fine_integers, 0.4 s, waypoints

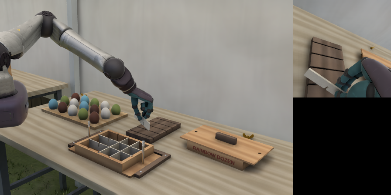R 573 54 84, 2 -1 -100, 100 3 2, 0, tips 15 40 124, 23 53 125, 7 53 125, -10 41 58, -21 40 52. Base. Camera 153 -1003 515, 37 88 -29, 93 -37 3
57276,5391,8365,21756,22328,59,0,1529,4007,12405,2310,5335,12544,707,5325,12496,-954,4057,5766,-2114,3983,5244,0,0,0

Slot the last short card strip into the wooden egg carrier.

45979,763,8678,27510,13976,-295,6,1633,5330,11908,2171,4661,12295,564,4752,12161,-1008,4148,5645,-2112,4084,5121,-4,-2,-1
